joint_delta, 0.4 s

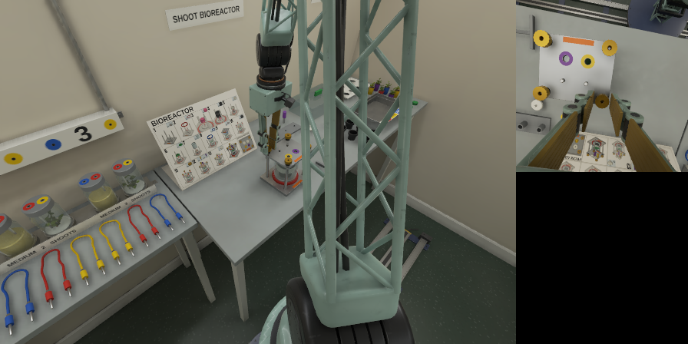R joints 34 27 120 0 33 -37, 548 -355 187, 0 0 -100, -5 100 0, 33. Torso joints 155. Base. Camera 41 155 738, 54 -48 -69, -67 -74 0

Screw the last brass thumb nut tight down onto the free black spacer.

R500501499502501126500 B500500500
